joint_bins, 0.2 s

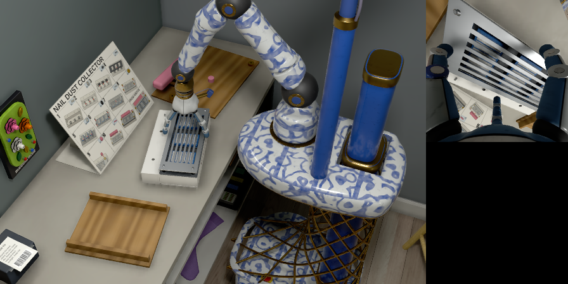R joints -6 32 -2 124 -9 24 -93, 439 9 95, 2 -8 -100, -26 96 -8, 142, tips 0 -86 144, 73 42 145, -72 41 145. Torso joints 581. Base. Camera -212 1313 1462, 28 -65 -71, -92 -38 -1

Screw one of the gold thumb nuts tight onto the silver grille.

143 125 132 115 130 143 116 220 128 130 128 124 126 128 132 125 128 128 128 128 128
